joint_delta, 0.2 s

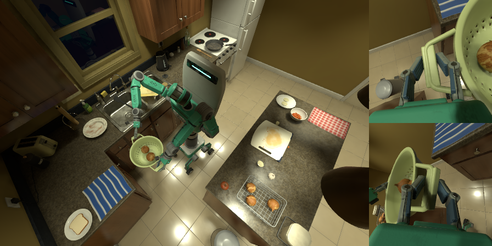R joints 145 37 44 118 52 12 -36, 556 -104 208, 65 62 -43, 0 -57 -82, 23. L joints 169 -3 4 115 -3 -9 7, 566 247 202, 71 -1 -71, -2 -100 0, 25. Torso joints 241. Base. Camera 608 663 1349, -33 -43 -84, -75 66 -4

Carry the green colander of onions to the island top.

R507493492499507499498477 L500499500499500499500475 B474482539
